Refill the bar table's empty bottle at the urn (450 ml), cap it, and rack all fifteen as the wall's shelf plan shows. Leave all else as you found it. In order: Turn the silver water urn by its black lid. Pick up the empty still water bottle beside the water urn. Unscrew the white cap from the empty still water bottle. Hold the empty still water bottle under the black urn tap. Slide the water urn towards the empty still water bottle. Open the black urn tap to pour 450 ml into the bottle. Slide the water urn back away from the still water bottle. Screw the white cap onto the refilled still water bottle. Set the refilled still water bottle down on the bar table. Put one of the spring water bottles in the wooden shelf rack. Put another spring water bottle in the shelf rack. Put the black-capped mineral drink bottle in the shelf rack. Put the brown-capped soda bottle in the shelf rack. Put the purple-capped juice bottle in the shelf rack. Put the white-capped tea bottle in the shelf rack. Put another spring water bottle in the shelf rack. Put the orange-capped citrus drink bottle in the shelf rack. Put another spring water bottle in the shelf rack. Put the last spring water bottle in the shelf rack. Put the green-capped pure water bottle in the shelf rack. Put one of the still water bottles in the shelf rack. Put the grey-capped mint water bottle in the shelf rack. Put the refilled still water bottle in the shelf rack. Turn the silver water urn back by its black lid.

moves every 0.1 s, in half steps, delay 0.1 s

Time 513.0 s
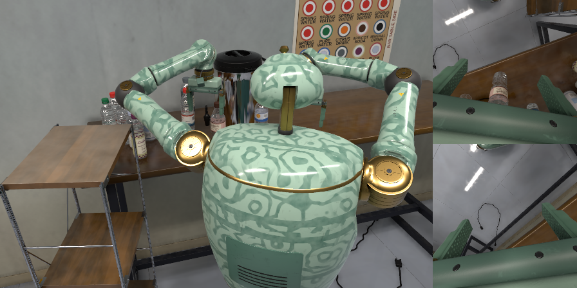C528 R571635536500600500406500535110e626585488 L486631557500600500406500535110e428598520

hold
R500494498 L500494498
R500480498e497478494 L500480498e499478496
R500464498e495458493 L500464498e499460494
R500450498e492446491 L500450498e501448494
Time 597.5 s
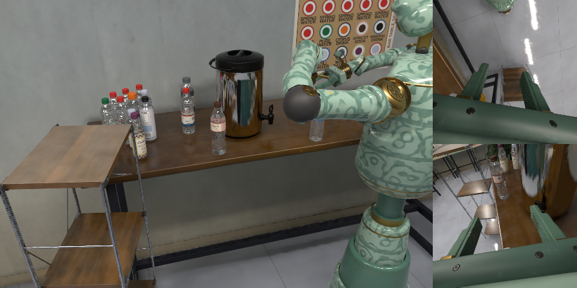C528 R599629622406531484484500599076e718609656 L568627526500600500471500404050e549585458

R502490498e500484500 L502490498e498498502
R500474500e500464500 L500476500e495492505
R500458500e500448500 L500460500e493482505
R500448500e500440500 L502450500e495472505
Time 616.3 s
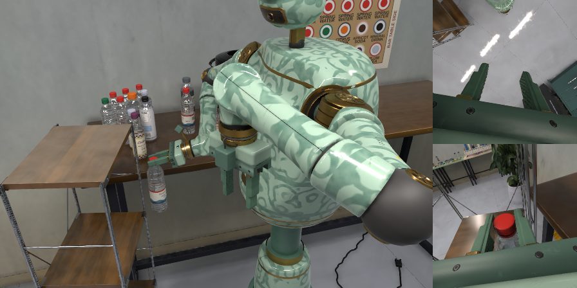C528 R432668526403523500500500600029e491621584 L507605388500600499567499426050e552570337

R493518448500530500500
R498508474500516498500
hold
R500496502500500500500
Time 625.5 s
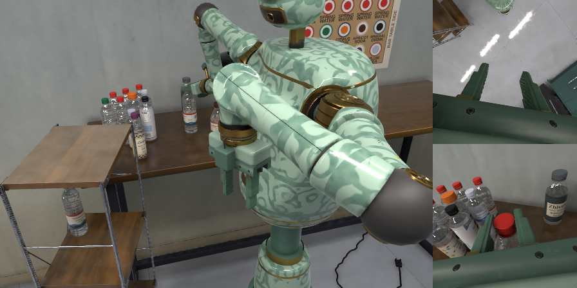C528 R461634636429525566568500573030e490549592 L507605388500600499567499426050e552570337

R462504379500488502500e508508509
R453510378500488502500e509522517
R453510374500488500500e514540522
R454510370500488500500e517558530
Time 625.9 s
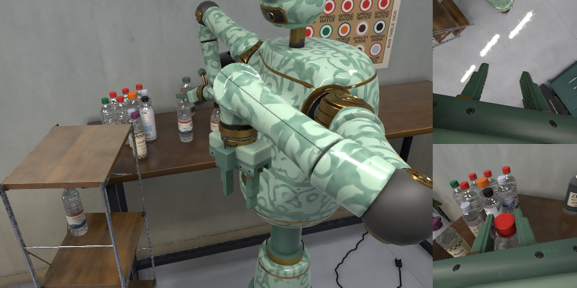C528 R455635613425524561563500578030e492551594 L507605388500600499567499426050e552570337

R456510369500488500500e522584535
R457512373498488500500
R462510395498490500500
R472506419498492502500e603666534
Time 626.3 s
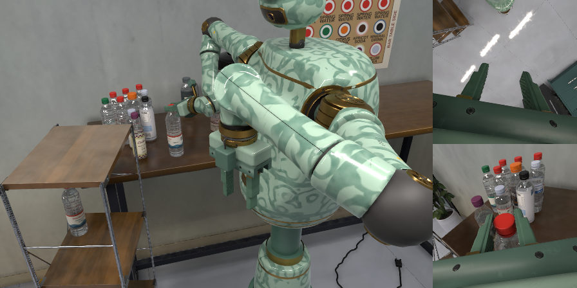C528 R444638583421525555557499582030e502577604 L507605388500600500567500426050e552570337

R477504433500492502500e603670507
R472504417500490502500e560664472
R464506392500488502500
R460518379500494502500
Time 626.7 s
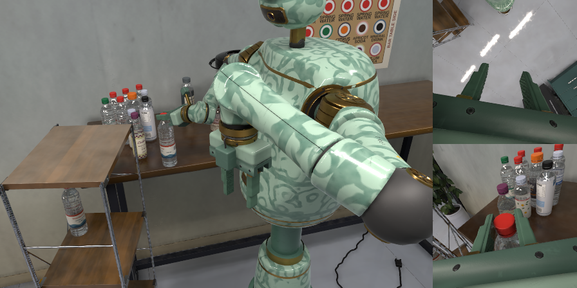C528 R440639571419525553554499584030e516605603 L507605389500600499567499426050e552570337

R467540388500510502500
R479562400500516502500
R489582409500512502500
R488590413500496500500
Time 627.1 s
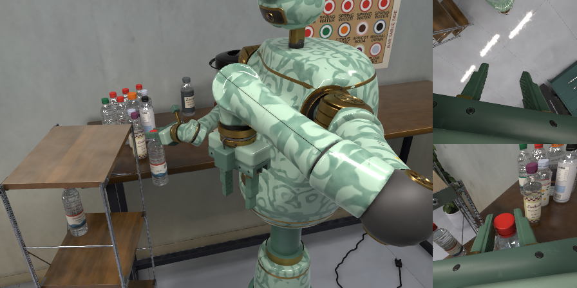C528 R433650546422524558560500580030e512641574 L506605388500600499567499426050e552570337

R475592413498472500500
R459580422498458500500
R440558445500462500500e442474506
R422536468500474500500
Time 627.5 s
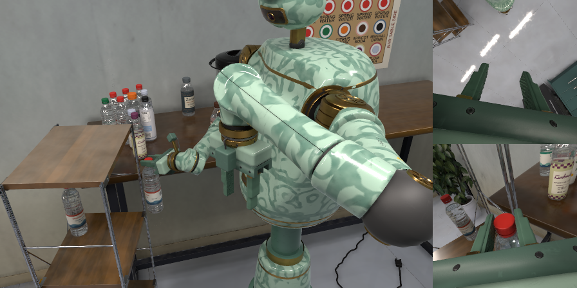C528 R426668529413524543544500590030e503641569 L507605388500600500567500426050e552570337

R405516489500486498500
R395504501
R391496506500498500500
R402496506
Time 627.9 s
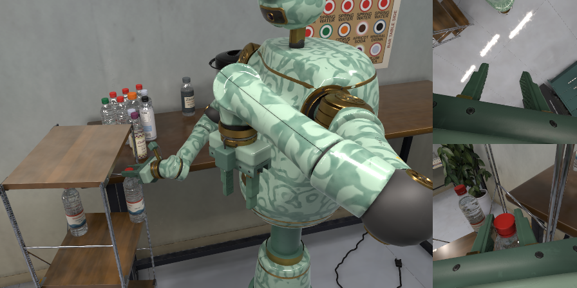C528 R406672527410525535536499593030e491637565 L507605388500600500567499426050e552570337

R422494505
R448494505
R476494502
hold
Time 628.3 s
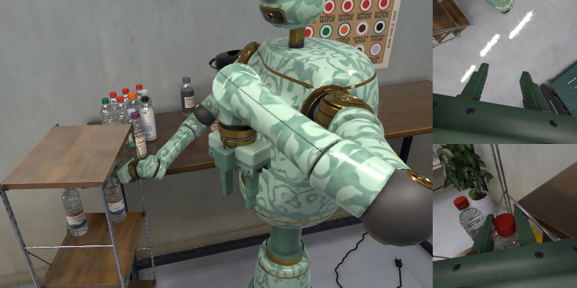C528 R391672528410525535536500593030e485635561 L506605388500600500567499426050e552570337

hold
hold
hold
R478498504
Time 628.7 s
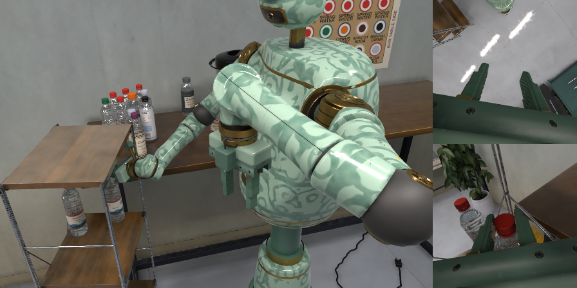C528 R391672528410525535536500593030e485634561 L507605388500600500567499426050e552570337

R454498506
R432496507
R420498507
R414496508
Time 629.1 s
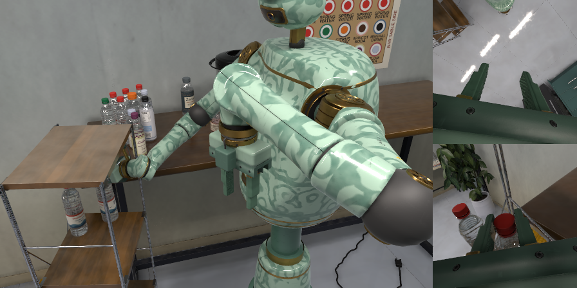C528 R379672529410524535536500593030e478632554 L507605388500600500567499426050e552570337

R416498506
R426496504
R442498504
R468506501
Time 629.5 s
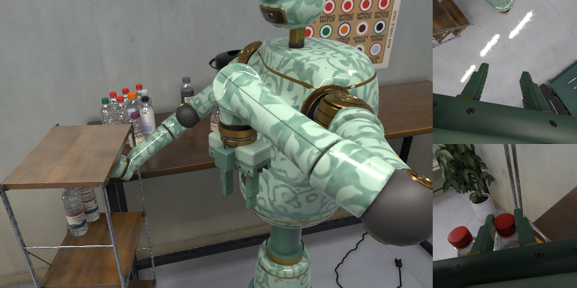C528 R364673530410524535536500593030e470627543 L507605388500600499567499426050e552570337

R488512500
R500510498
R502500500500500502500
hold
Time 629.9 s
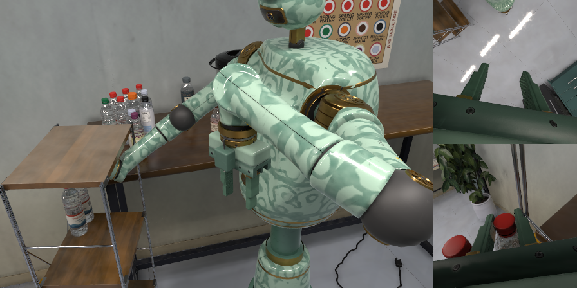C528 R359675530410525535536500593030e468625534 L507605388500600500567499426050e552570337

hold
hold
hold
hold
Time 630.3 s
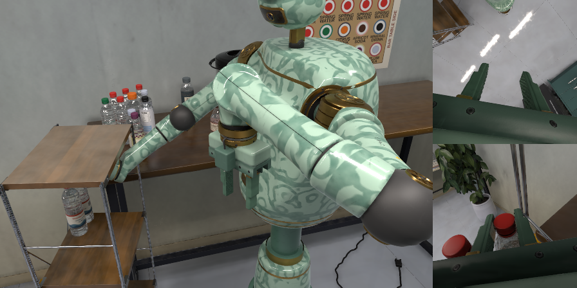C528 R359675531409524535536500593030e468625534 L507605388500600500567499426050e552570337

R504496499
hold
hold
hold
